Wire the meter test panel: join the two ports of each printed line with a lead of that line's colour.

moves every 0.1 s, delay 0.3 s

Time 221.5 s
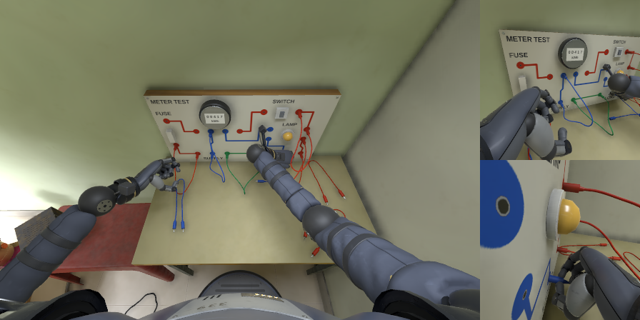C551 R548661382518584551598487488001t517535606i519556608m506545563r490543556l478542551e552616290 L449626332567572520501526403017t517476607i517431608m506457574r490460566l479461560e380604227 E500552

Rt500498500i500501500
Rt500497501i499503500
Rt500496500i499504499
Rt500492500i499509500m500499503r500499502l500499501
Rt500493499i499511499m500499506r500498506l501498505
Ri499508500r500498506l501499504
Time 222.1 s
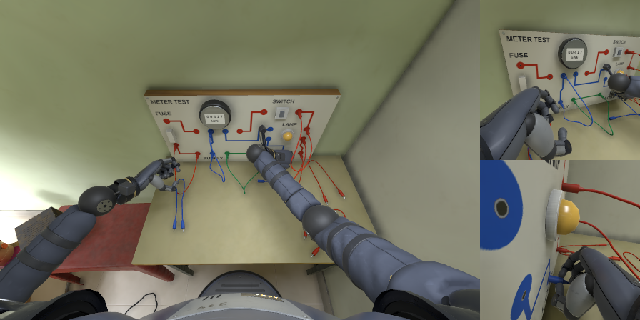C551 R548660382518584551598487488003t516533607i518558608m506545563r490543556l478542551e552615290 L449626332567572520501526403017t517476607i517431608m506457574r490460566l479461560e380604227 E500552

Rm500500506r500497504l501498504
Rt501500500m500500505r500500504l500499504
R500499499m500499505l500499504
R500498498r500501503l500501503
R499495496r500500502l501500502
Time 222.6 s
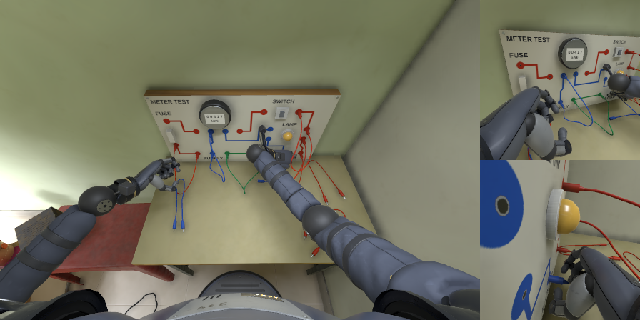C551 R548661382518584551598487488017t516525606i517569608m506544569r490540562l478540555e552615290 L449626332567572520501526403017t517476607i517431608m506457574r490460566l479461560e380604227 E500552

R498491493
R497487488
R497484483
R495483479500499500500
R491485476500497500500
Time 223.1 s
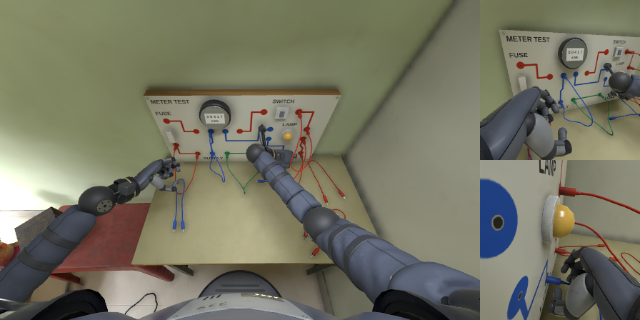C551 R548658380518584551598487488016t517525606i517569608m506543574r490540566l479539560e553617289 L449626332567572520501526403017t517476607i517431608m506457574r490460566l479461560e380604227 E500552

R485489476500492500500
R480494479500487501500
R476497482499484502500e512509484
R473499484499483502500e512507487
R472500484500482502500
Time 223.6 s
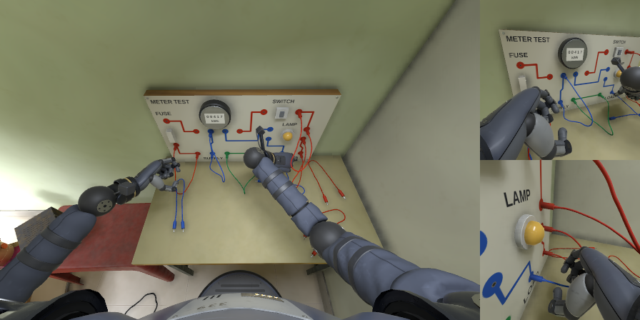C551 R543650369514584552599487494016t517525606i517569608m506543574r490540566l479539560e557622280 L449626332567572519501526403017t517476607i517431608m506457574r490460566l479461560e380604227 E500552

R472501484500482502500
R472500484500482502500
R472500485499481502500
R474501486499481502500
R478501488500482502500e515500494
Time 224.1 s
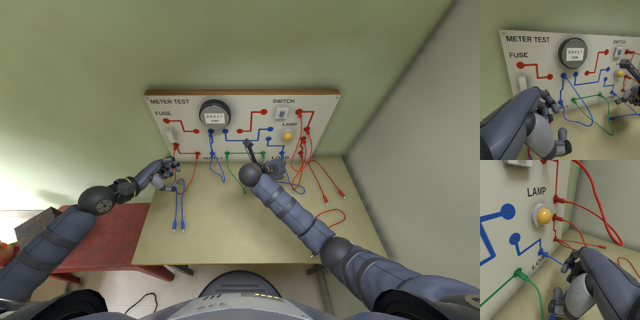C551 R530649360496585553597490522016t517525606i517569608m506543574r490540566l479539560e563626272 L449626332567572520501526403017t517476607i517431608m506457574r490460566l479461560e380604227 E500552

R486505491500482502500
R496510497499482502500
R504513502499481502500
R509514506500481503500
R511513507500482503500
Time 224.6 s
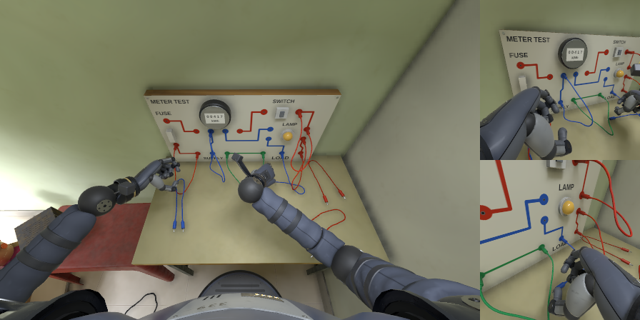C551 R515650352476585547584494554016t517525606i517569608m506543574r490540566l479539560e570627268 L449626332567572520501526403017t517476607i517431608m506457574r490460566l479461560e380604227 E500552

R512510507499482502500e534486502
R512507507499482502500e534483505
R512506507500482502500e532482505
R511511506500482502500
R510519506500483502500
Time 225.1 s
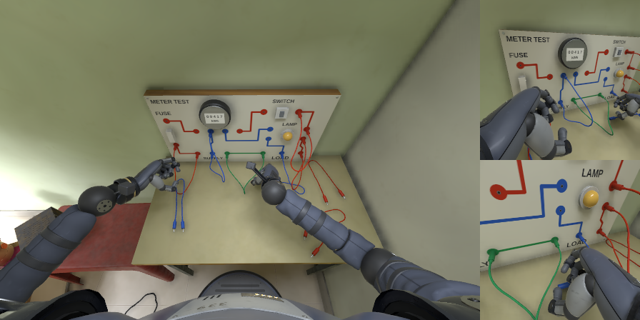C551 R518657354457584533558498582016t517525606i517569608m506543574r490540566l479539560e587623266 L449626332567572520501526403017t517476607i517431608m506457574r490460566l479461560e380604227 E500552

R509521505500486502500
R507517504500490501500
R504510502500495501500
R501504501
hold
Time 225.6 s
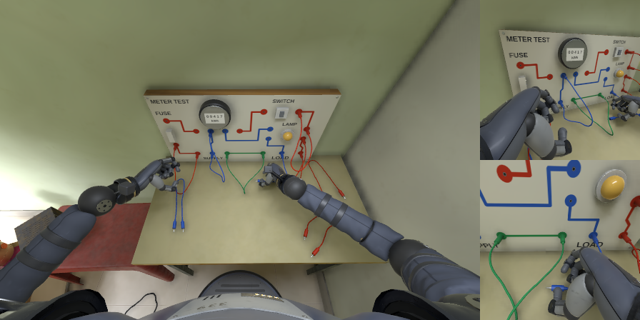C551 R523665357446582517529499596016t517525606i517570608m506543574r490540566l479539560e599615269 L449626332567572520501526403017t517476607i517431608m506457574r490460566l479461560e380604227 E500552

hold
hold
R500503499t500505500i500495500
R500508499
R500513499499501500500i500495500
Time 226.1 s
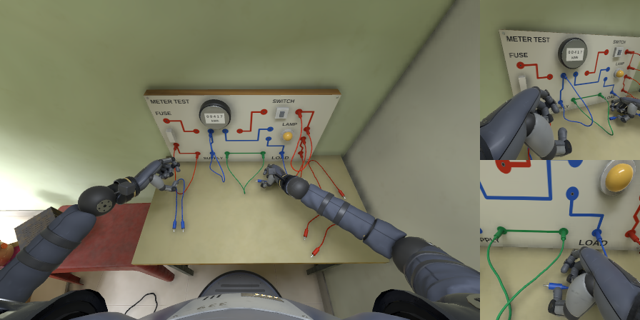C551 R524668357444582515525500597016t517525606i517570608m506543574r490540566l479539560e600614270 L449626332567572520501526403017t517476607i517431608m506457574r490460566l479461560e380604227 E500552

R500515499i500495500
R500513500500501500500i500495500
R500509501t501501500i501495500
R500505500t501503500i501495500
Rt500504500i501495500
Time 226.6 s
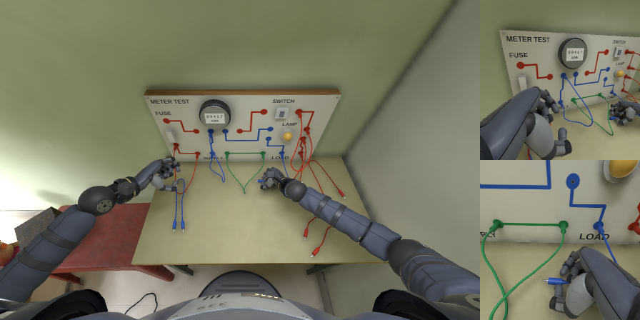C551 R524673357444582514526501597008t517530606i518563608m506543574r490540566l479539560e599615269 L449626332567572520501526403017t517476607i517431608m506457574r490460566l479461560e380604227 E500552

R500504500t500504500i501495500
Rt500502500i500499500
Rt500502499i500497498l500501500
Rt501505497i501493496m500500497r500500497l500501498
Rt501508496i502491495l500500497
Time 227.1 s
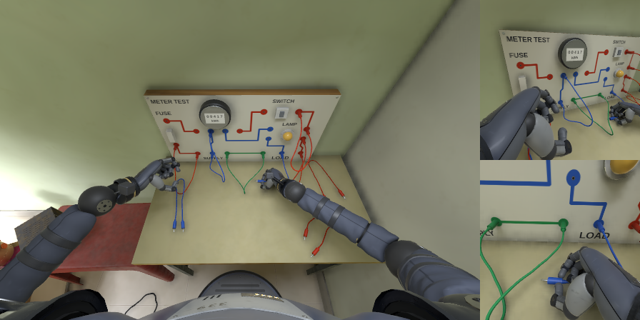C551 R524674358445582515527500596002t518533607i519557609m506543574r490540566l479538559e597616269 L449626332567572520501526403017t517476607i517431608m506457574r490460566l479461560e380604228 E500552

R500502500m500500497r500500497l500500497
R499499499m500500497r500500497
R499492497499502502500t500508496m500500497l500500498
R499484496498505502500m500500497r500500497l500501498e505497498
R500476495497508504500t500506497i500493497m500500497r500500497l501501498
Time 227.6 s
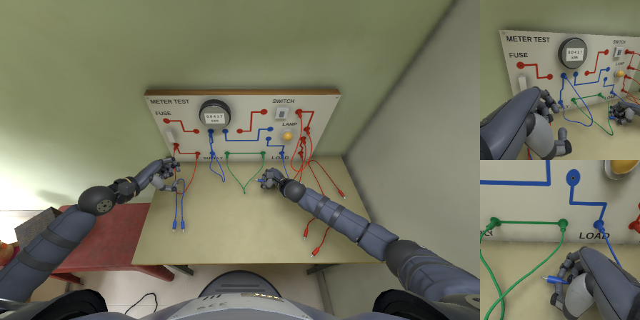C551 R524674358445582515526500596001t518534607i520556608m506543571r491540562l479539556e597616269 L449626332567572520501526403017t517476607i517431608m506457574r490460566l479461560e380604227 E500552

R500473493497511505500t499504498i499495498m500500497l500501498
R499478489496514506500m500500497r499501498
R497484487495515507500t500504498m500501498l500501499
R497489486494516507500t500505497i501494496m500501498l500501499
R497492487494517507500t500506497i501493496r500501499l500501499
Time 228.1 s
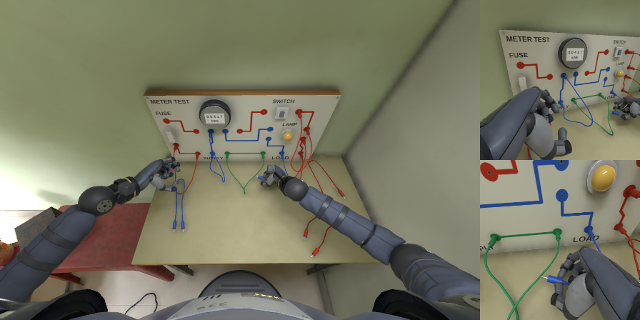C551 R524665355443580518537505593001t518534607i519556608m506543566r491540559l479540553e599616267 L449626332567572520501526403017t517476607i517431608m506457574r490460566l479461560e380604227 E500552

R496492492494517507500t500505497i501494496m500501499l500501499e486510494
R494490497494516507500t500504498i501494497m500501499r500501499e483509500
R493489502494516507500i501495497r500501499e479509504
R492489504494517506500m500500501r500501500l500499501e476509506
R492488505494517506500
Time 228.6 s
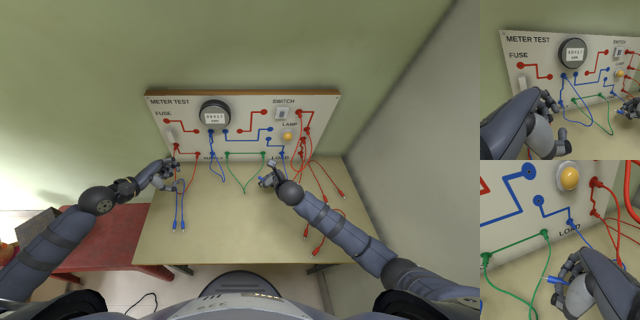C551 R522658349440575528562521576001t518534607i518556609m506544564r490541557l478542552e594622260 L449626332567572520501526403017t517476607i517431608m506457574r490460566l479461560e380604227 E500552

R491488505494516507500m500499502r500500501
R492487505494517507500
R494487506494517507500
R501486510494517507500
R508485513494516507500e485498515
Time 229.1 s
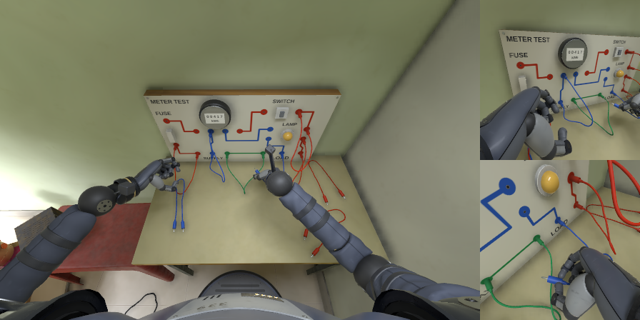C551 R518651352441570540579539547001t518534607i518556609m506544565r490542557l478541552e581626263 L449626332567572520501526403017t517476607i517431608m506457574r490460566l479461560e380604227 E500552

R514484516494516507500e497492522
R518483519495516506500e500489524
R519484523495515505500e496490522
R515487525496512505500e491490521
R510490527497509504500e490490521
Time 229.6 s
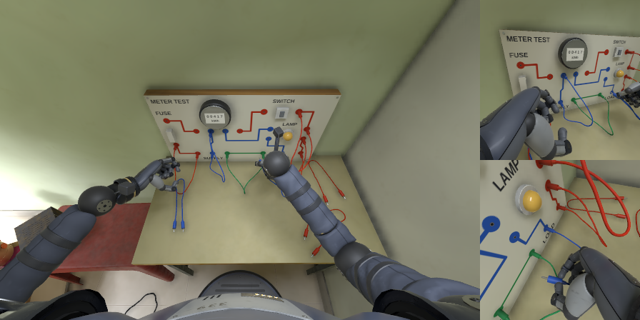C551 R521643359446568550583554516001t518534607i518556609m506544565r490542557l478541552e571626270 L449626332567572520501526403017t517476607i517431608m506457574r490460566l479461560e380604227 E500552

R508493527498507503500e491489521
R505495521498505502500
R504497513
R502498506500501500500
hold
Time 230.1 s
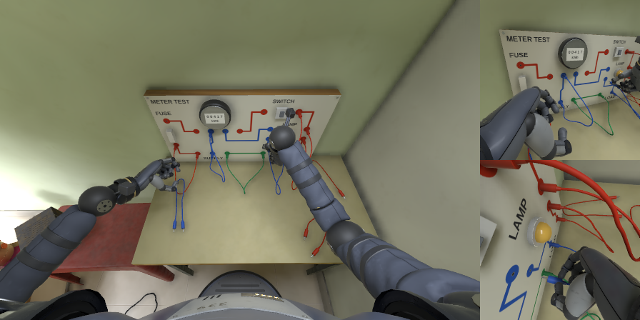C551 R528637373451568555580560497001t518534607i518556609m506544565r490542557l478541552e567621282 L449626332567572520501526403017t517476607i517431608m506457574r490460566l479461560e380604227 E500552

hold
hold
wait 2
R500500502497499500500
R501500504495498500500e504492511
R501500506495498500500e507489513
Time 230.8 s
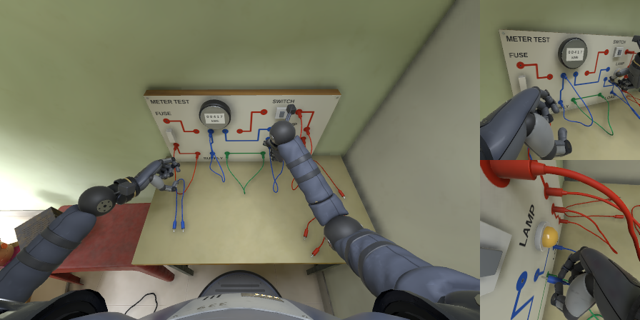C551 R528637375452568556579560495001t518534607i518556609m506544565r490542557l478541552e566619284 L449626332567572520501526403017t517476607i517431608m506457574r490460566l479461560e380604227 E500552

R502500506496499500500t499503498l501500500e505490511
R501500506e502493508
R500500506
R500500504
R500499503
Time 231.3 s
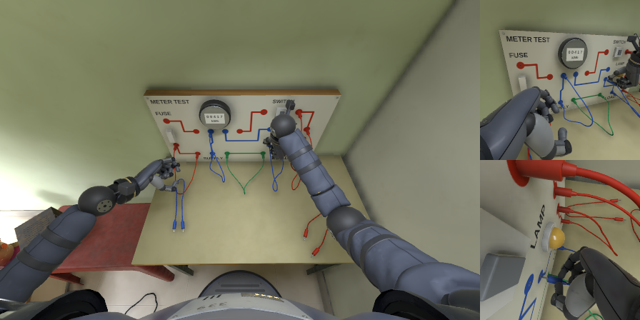C551 R529637378451571550580560493001t518534607i518556609m506544565r490542558l478541552e568615289 L449626332567572520501526403017t517476607i517431608m506457574r490460566l479461560e380604227 E500552

hold
R500500502t500504498i501494496
Rt500505498i501493496m500501499r500501499l500501499
Rt501505497i502492495
Rt501506497i502491495m500501498
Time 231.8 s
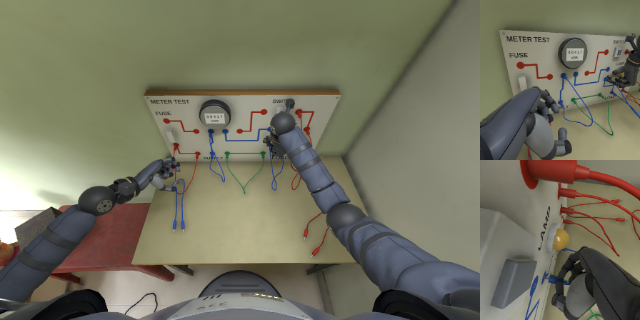C551 R529637379451571550580560493001t517534606i518556609m506544565r490542558l479541552e568614291 L449626332567572520501526403017t517476607i517431608m506457574r490460566l479461560e380604227 E500552

Rt501507497l500500499
Rt501507496r499500499
Rt501509496i501489494
R500500502t502514492i503484490m500499501
R500500503t503517490i504482487
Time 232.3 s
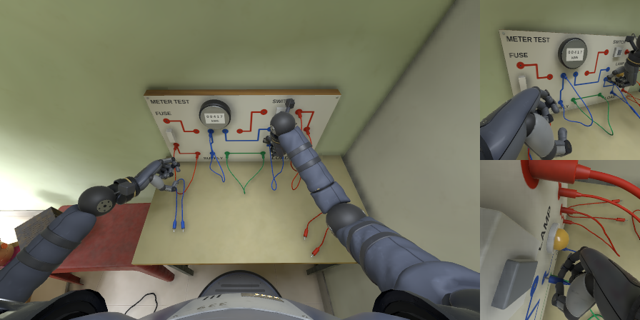C551 R529637379451571550580560493002t516534606i519556609m506545563r490543557l478542551e567614291 L449626332567572520501526403017t517476607i517431608m506457574r490460566l479461560e380604227 E500552

R500500505t503518490i504481487m500499500
R500500506m500501499
R500500506
R500499506
R500499507
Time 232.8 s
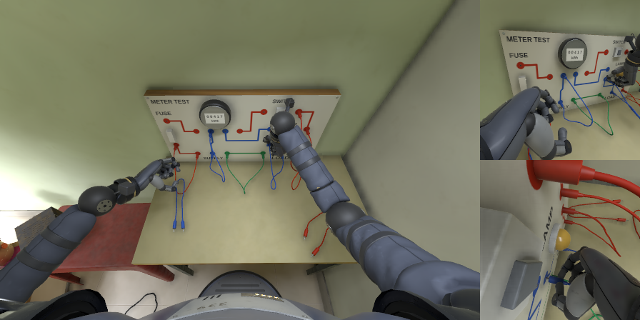C551 R529637381451572550580560493001t516534606i519556609m507544563r489543556l478542551e567613292 L449626332567572520501526403017t517476607i517431608m506457574r490460566l479461560e380604228 E500552

R500500508
R500499508
R500499508
R500499507
hold
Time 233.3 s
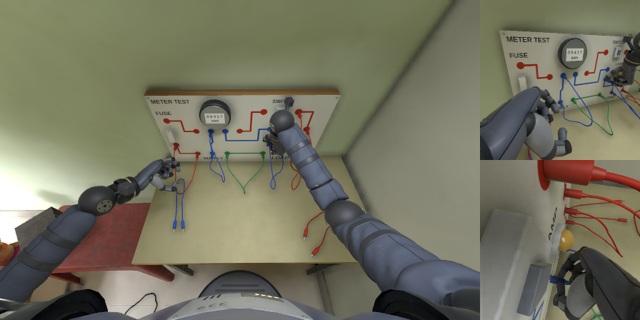C551 R528637382451572549580560493001t514535606i519556609m506545563r489543556l478542551e566613293 L449626332567572520501526403017t517476607i517431608m506457574r490460566l479461560e380604228 E500552

hold
hold
R500500501t506517491i504481486
R500500499
hold
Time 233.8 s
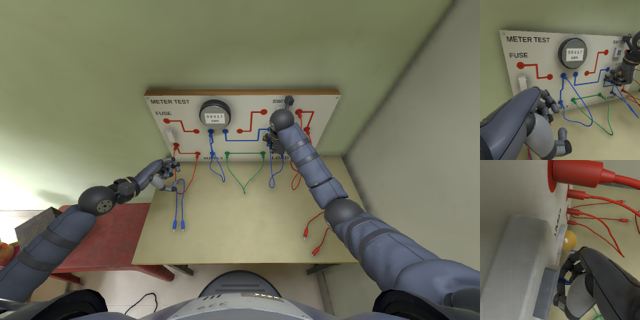C551 R529636383451572549580560492001t514535606i519556609m506545563r489543556l478542551e566612294 L449626332567572520501526403017t517476607i517431608m506457574r490460566l479461560e380604228 E500552

hold
hold
hold
hold
hold
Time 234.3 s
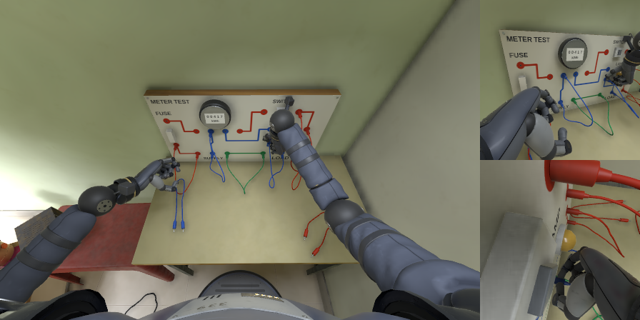C551 R529636382451571550580560493001t516534606i518556609m506545563r489543556l478542551e566612293 L449626332567572520501526403017t517476607i517431608m506457574r490460566l479461560e380604227 E500552

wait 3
Rt503514493i503485490 L501501499499498501500
Rt501505498i501495497 L501503497498495502500
R501499498t500499500i500501500 L501506495497491505500
R502498496t500497500i499502500 L500508493495488507500
R503496491t500496502i499503500e511499498 L500509492495486507500
R504493487t500495501i499505500e517498498 L500510491495485508500
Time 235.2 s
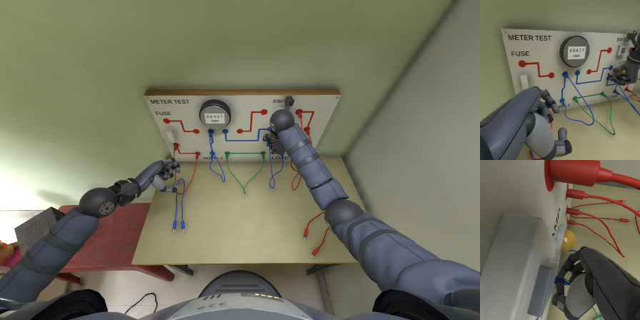C551 R529636382451571550580560493001t516534607i519556609m506545563r489543556l478542551e566612293 L449627331564574521505524403017t517476607i517431608m506457574r490460566l479461560e383606226 E500552

R502490484t500491499i499512499m500499505r500500503l501498504e514500497 L500510491494484508500
R498487481t501494499m500498507r500499504l500499503 L500510492494484508500
R491483478499499501500t501497499i499507499m500498507r500498507l501498506 L499510493494484508500
R486481474500498502500m500500506l500500503 L499510492494485508500
R481483467501496504500m500500505r500500503l500500503 L500510492494485508500
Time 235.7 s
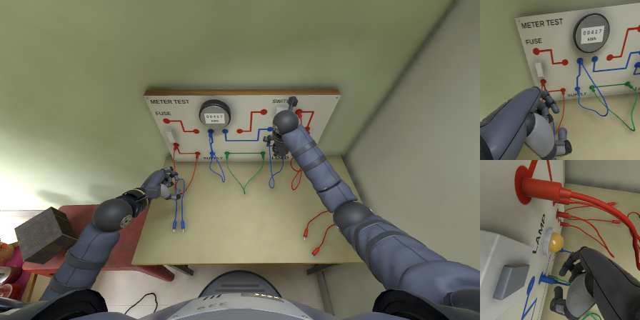C551 R529633376451571550580560493014t516526607i517565609m507545565r490542558l478540553e572612291 L448633327546584529529516406017t517476607i517431608m506457574r490460566l479461560e400620219 E500552

R479488460502494507500r500500502l500500502 L500509492494484509500
R479493456502493509500r500500502e504516475 L500509492494484509500
R479496455502492510500e506516472 L501510492494485508500e529508504
R481498457503490511500r500500502l501500501 L500511492494485507500e519506507
R484500461503490512500r500499501 L499511492495484507500e511505509
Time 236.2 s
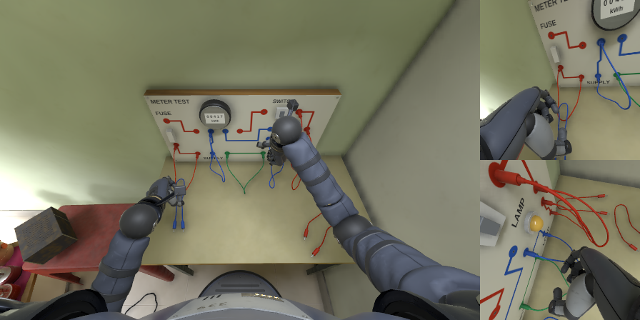C551 R522625361444567548576565498017t517525606i517569608m506543574r490541563l478540557e572617285 L447638323527592529551512415017t517476607i517431608m506457574r490460566l479461560e420629218 E500552

R491504469503489513500 L500511492497484505500e506502506
R499508476504488513500 L500513492499484501500e503500502
R504510481504488514500 L500515491502483498500e501500498
R506511484504488515500 L500516491504483497500e500500495
R506511485504488515500 L500516491504483497500e500499496
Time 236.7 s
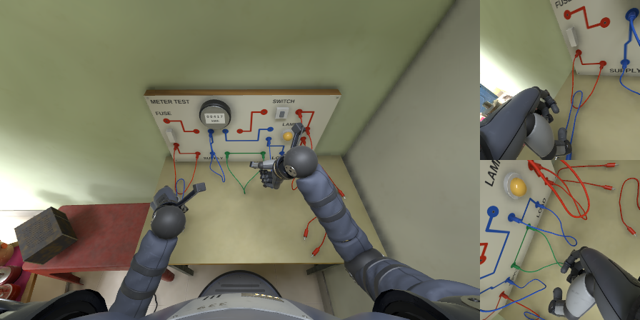C551 R512624338423551539560579514016t517525606i517569608m506543574r490540566l479539559e577626268 L446644318507596526573512433017t517476607i517431608m506457574r490460566l479461560e430632220 E500552

R506511485504488514500 L499516491504483496500e501499497
R506512485504488514500 L500514491505483496500e501500499
R506512485504488514500 L500511491505482496500e503501501
R506511485504488514500 L500507492504482496500e510501499
R506511486504488514500 L500505492504483496500
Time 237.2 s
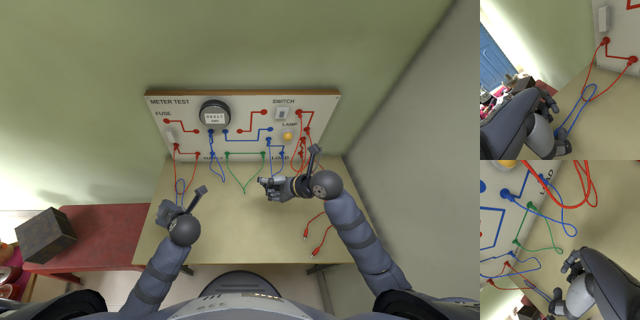C551 R514629328405523520528590532017t517525606i517569608m506543574r490540566l479539559e590627247 L446653313503594534592511463017t517476607i517431608m506457574r490460566l479461560e430631218 E500552

R505511486504488514500 L500508492504483496500
R504510487504489513500 L500513492504483496500
R503507490503492510500 L500521492504483496500
R502505494502495506500 L500526492504485496500
R500502497501498503500 L500521493503489498500e509499496
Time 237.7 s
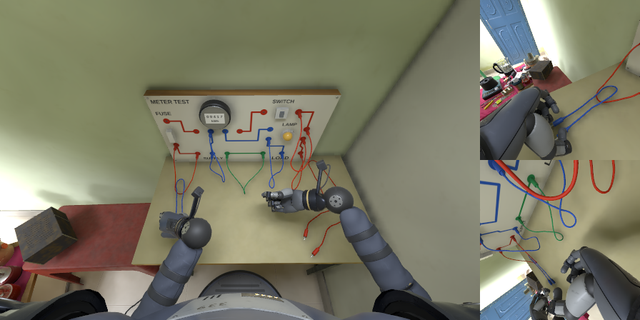C551 R517634319400496499496591541017t517525606i517569608m506543574r490540566l479539559e597623235 L446658309497591542600505496017t517476607i517431608m506457574r490460566l479461560e437632217 E500552

L500513496502493499500
L500506498501497499500
R500500500
L499500500
hold
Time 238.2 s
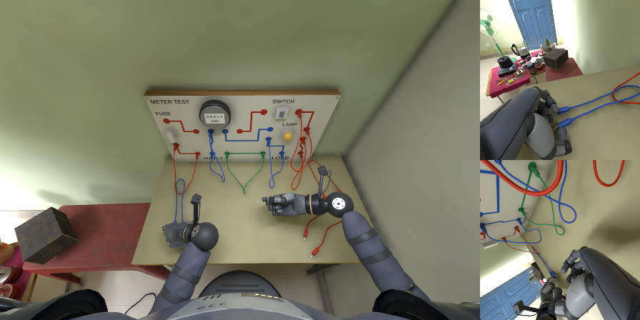C551 R518635316401488493486589543017t517525606i517569608m506543574r490540566l479539559e597623233 L446668306492588546598500518017t517476607i517431608m506457574r490460566l479461560e444631214 E500552

L500500500
hold
L500502500t501495500i501505500
L500506500500499500500
L500510500i500505500
L500514500t500498500i500505500
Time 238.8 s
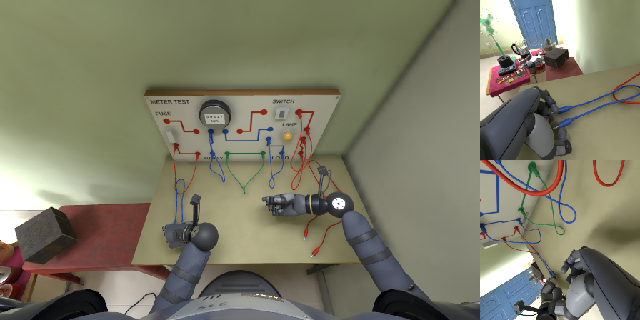C551 R518635316401488493486589543017t517525606i517569608m506543574r490540566l479539559e597623233 L446668306492588546598500518017t517476607i517431608m506457574r490460566l479461560e444631214 E500552

L500515500t500498500i501505500
L500511499i501505500
L501506500t500497500i501505500
L500503500t500496500i500505500
Li500505500
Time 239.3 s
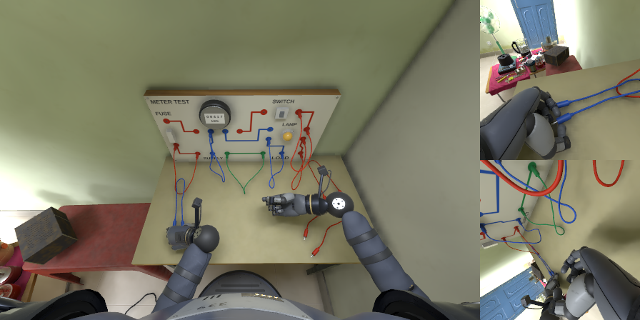C551 R518635316401488493486589543017t517525606i517569608m506543574r490540566l479539559e597623233 L445674306491588546598500519007t518470607i518439608m506457574r490460566l479461560e444631214 E500552

Lt500500499i500501499
Lt500497497i501504497m500500498r500500498l500499498
Lt500494496i501506495m500500497r500500497l501500497
Lt500493497m500500497r500500497l501500497
Lt500493498i501508497m500500497r500500497l501499497
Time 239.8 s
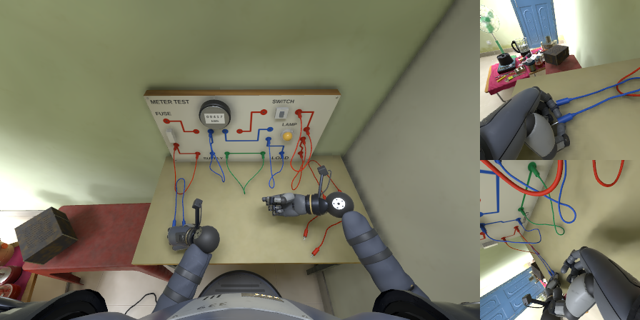C551 R518635316401488493486589543017t517525606i517569608m506543574r490540566l479539559e597623233 L446675306491588546598500519002t518468607i518443608m506457574r490460566l479461560e444631214 E500552

L500499500t500494498m500500497r500500497l501499497
L500497500m500500497r500500497
L501491500500501500500t500495497i501507496m500500497r500500497l500500498
L503484500500504501500t500497498i501504497m500500497r500500497l500500498
L506477501501509503500t501498499i501504498m500500497e490500498
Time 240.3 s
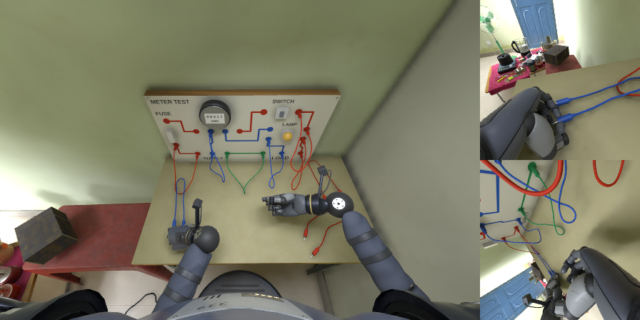C551 R518635316401488493486589543017t517525606i517569608m506543574r490540566l479539559e597623233 L446675306491588546598500518001t518466606i519444608m507456569r490460562l479460555e444631214 E500552

L507473502501512504500t500499499m500499498r500499499l500499499e485500498
L509476503501515504500
L512483504501517505500r499498500
L513487504502518505500r499498499e475498503
L513489504502519505500e472498505
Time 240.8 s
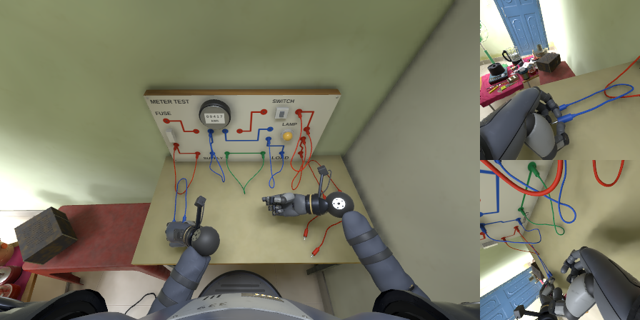C551 R518635316401488493486589543017t517525606i517569608m506543574r490540566l479539559e597623233 L448664306494588548600504504001t518466606i519443608m507456565r490460558l479459553e441631213 E500552

L513491504501519505500e476497503
L513491504501519505500e480497503
L514490504501519505500e480497504
L514490504502519505500e480497505
L513490504502519505500e479496506
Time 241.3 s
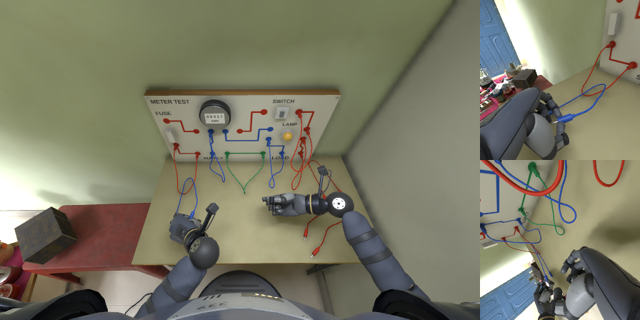C551 R518635316401488493486589543017t517525606i517569608m506543574r490540566l479539559e597623233 L455658308502587550596513473001t518466606i519443608m507455565r490458558l479459552e430630214 E500552

L513490504501519505500e480495507
L513491504501518505500e480495509
L513491504501518505500
L513490504501519505500
L513490504502519505500
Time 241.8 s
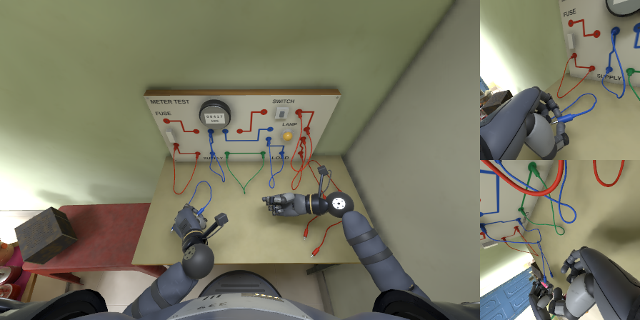C551 R518635316401488493486589543017t517525606i517569608m506543574r490540566l479539559e597624233 L464652311512586549576524440001t518466606i519443608m507455565r490458558l479459552e419628217 E500552

L514490504502519505500
L514491504501519505500
L513491504501519505500
L513492504501519505500e480492521
L513493504501519505500e481491523
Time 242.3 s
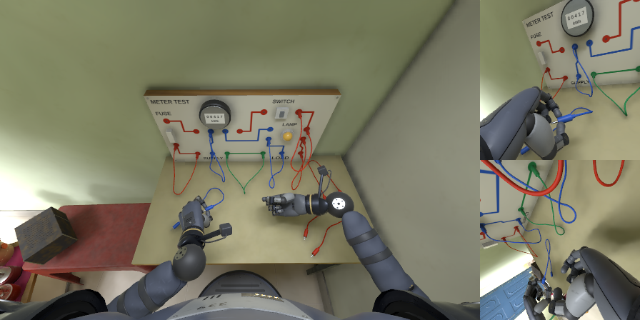C551 R518635316401488493486589543017t517525606i517569608m506543574r490540566l479539559e597623233 L471647313520587546548532418001t518466606i519443608m507455565r490458558l479459552e409625223 E500552

L513494504501519504500i501505497e483491522
L513494504501518504500t500499500e484490522
L514493504501519505500
L514493505501519505500
L514494504501519505500
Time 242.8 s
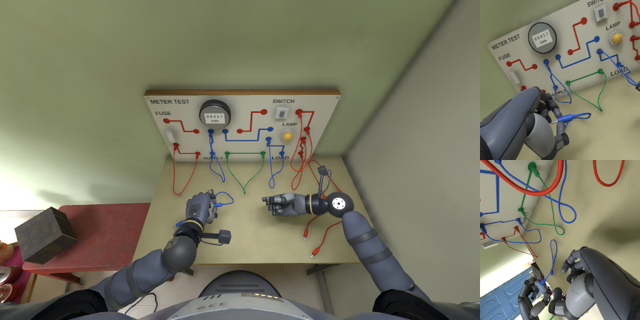C551 R518635316401488493486589543017t517525606i517569608m506543574r490540566l479539559e597623233 L479643315527588539513537408001t518466606i519443608m507455565r490458558l479459552e399621233 E500552

L513494504502519505500t501497499i501505497
L513493504501519505500t500498499
L513493504501518505500t501497498
L514493504501519505500t500496498i500506496m500500499r500499499l500500499
R498500500 L514494504501519505500t500498499i500504497
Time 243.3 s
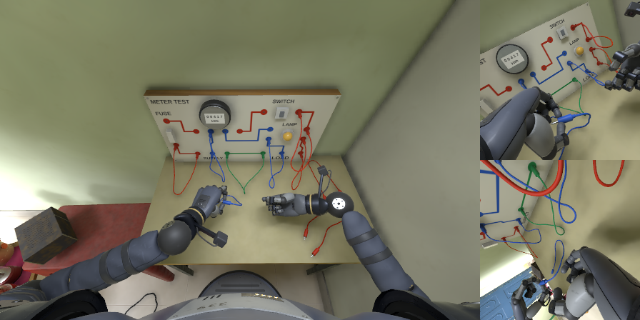C551 R518635316401488493486589543017t517525606i517569608m506543574r490540566l479539559e597623232 L486640317530590532480538410002t518466607i519444608m507455565r490458558l479459552e392616247 E500552

R495499501 L514494505501519505500i501505497
R490497502 L514493505501519504500e497480534
R484496503 L514493504501518504500t500497499e498478535
R482496503 L513494504501518505500t500496498i501506496e501478533
R482495503 L513494504501518505500t500498499i500504497
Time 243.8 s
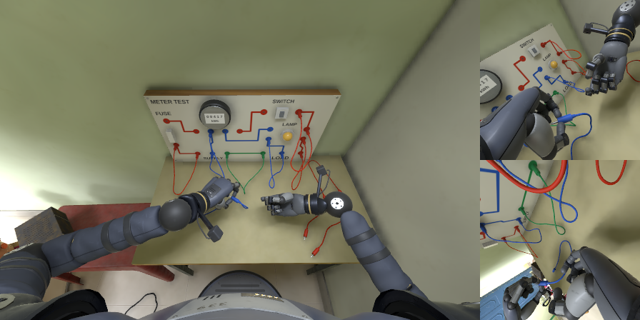C551 R517635317401488493486589543017t517525606i517569608m506543574r490540566l479539559e596624233 L493637319530593523446536424002t518466606i519444608m507455564r490457557l478459552e389608263 E500552

R486496503 L511494503500514503500i501505497
R491498502 L507496502500509502500
R496499500 Li501504498m500500501r500501500l500500501
hold
L500500499500500500500r500501501
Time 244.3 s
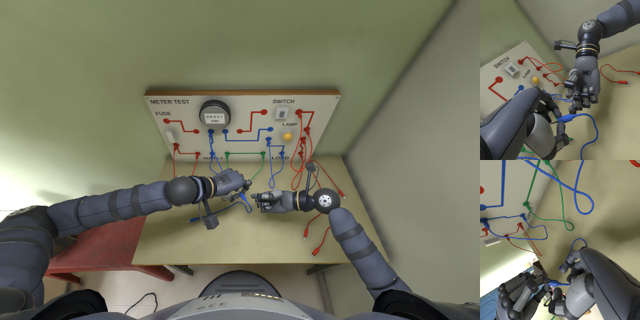C551 R508633318401488493486589543017t517525606i517569608m506543574r490540566l479539559e592626237 L501634321528595515421532447002t517466606i519444608m507455564r490457557l478459551e390597280 E500552

R500500500
hold
hold
hold
R496500500503499500500t500502500i500498499
